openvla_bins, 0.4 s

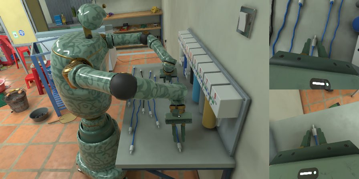R 197 220 765, 6 100 4, -99 6 10, 24. L 228 -63 1204, 10 45 88, 99 -6 -8, 24. Base. Camera 664, -11 -84 -53

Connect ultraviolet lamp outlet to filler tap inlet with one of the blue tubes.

129 130 131 127 129 130 57 130 132 130 128 128 128 56 128 128 128
